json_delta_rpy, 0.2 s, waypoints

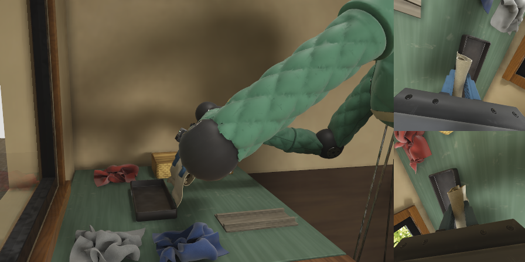R 772 154 106, 34 37 -87, -58 -64 -50, 21. L 676 241 106, 33 38 -86, 57 65 50, 22. Base. Camera -20 1178 467, 56 -81 -18, -82 -57 1

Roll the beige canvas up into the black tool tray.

{"right": {"position": {"x": 10.4, "y": 12.3, "z": -5.1}, "rotation": {"roll": 1.3, "pitch": -1.0, "yaw": 0.0}, "grip": 0.17}, "left": {"position": {"x": 10.8, "y": 12.6, "z": -5.0}, "rotation": {"roll": 1.3, "pitch": -1.1, "yaw": -0.2}, "grip": 0.17}}
